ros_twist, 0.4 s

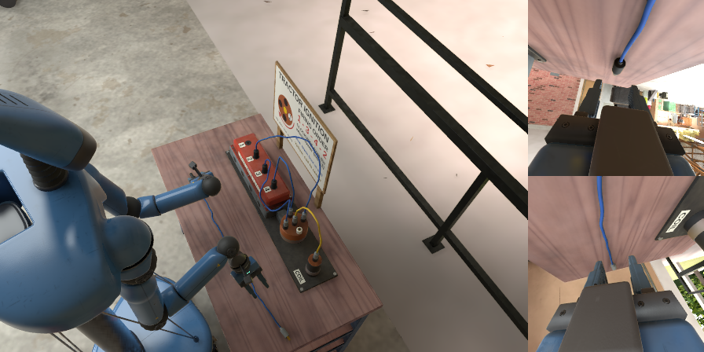R 391 -340 884, 14 -56 -82, 98 -2 18, 45. L 502 219 871, 11 74 -66, -99 13 -2, 50. Base. Camera 41 -757 2319, 39 45 -81, 77 -64 1

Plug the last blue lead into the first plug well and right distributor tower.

right_twist: {linear: {x: -0.023, y: -0.225, z: -0.011}, angular: {x: -0.43, y: 0.31, z: -0.08}}
right_gripper: {position: 0.045}
left_twist: {linear: {x: 0.000, y: 0.008, z: -0.025}, angular: {x: 0.06, y: 0.02, z: -0.03}}
left_gripper: {position: 0.050}
cmd_vel: {linear: {x: 0.000, y: 0.000}, angular: {z: 0.000}}
